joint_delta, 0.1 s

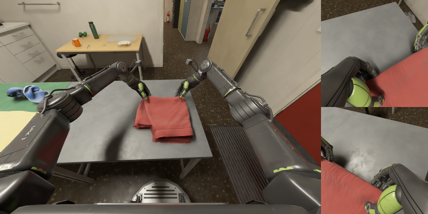R joints 72 19 -54 42 86 -84 21, 603 -116 874, -56 48 -68, 83 23 -51, 40, tips 15 20 124, 21 74 126, 4 74 125, -13 75 121, -28 77 109. L joints 78 23 -77 52 102 -72 31, 591 78 873, -53 -50 -69, -84 20 51, 40, tips 15 -20 125, 21 -75 126, 4 -74 125, -12 -75 122, -28 -77 109. Torso joints 360. Base. Head 0 48. Camera 104 0 1327, 67 0 -74, 0 -100 0

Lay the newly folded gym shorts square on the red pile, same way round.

R494512505529489529494507t500496500i500503500m500504500r500503500l500504500 L500511504520483530494507t500504500i500497500m500496500r500497500l500497500 B500500500
